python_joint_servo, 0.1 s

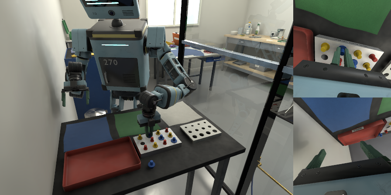R joints 29 13 -22 137 13 -102 14, 431 -141 194, 63 22 -75, -34 94 -1, 110. L joints 50 39 -46 100 52 -100 72, 446 258 45, -1 0 -100, -51 86 1, 13. Torso joints 489. Base. Camera 1164 374 629, -88 -15 -45, -17 99 -2
right.servo_j([0.503, 0.229, -0.380, 2.387, 0.233, -1.787, 0.240])
right.gripper.move(0.110)
left.servo_j([0.876, 0.681, -0.798, 1.752, 0.907, -1.737, 1.265])
left.gripper.move(0.013)
torso.move(0.489)
base.move(0.000, 0.000, 0.000)

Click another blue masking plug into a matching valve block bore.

right.servo_j([0.500, 0.230, -0.380, 2.388, 0.233, -1.786, 0.240])
left.servo_j([0.875, 0.683, -0.795, 1.761, 0.908, -1.741, 1.270])
left.gripper.move(0.008)
